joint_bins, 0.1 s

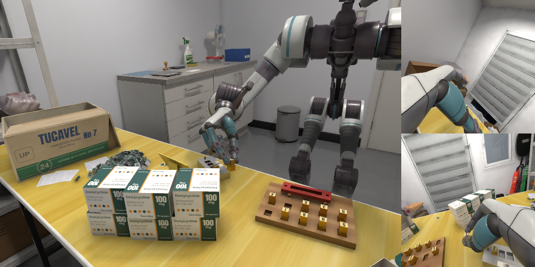R joints 62 34 -19 112 26 -62 73, 850 -190 90, 42 60 -68, 87 -47 13, 1, tips 21 42 153, 25 71 155, 9 56 79. L joints 120 47 -53 137 32 -104 134, 702 122 468, 76 -48 -44, -59 -79 -15, 119, tips 21 14 152, 30 -130 154, 6 -130 154. Torso joints 275. Camera 1383 65 396, -78 -50 -37, -52 85 -5

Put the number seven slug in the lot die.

117 128 136 135 117 131 137 0 128 128 128 128 128 128 128 128 128 128 128 128 128 128 128 128 255 128 128 128 128 128 128 128 128 128 128
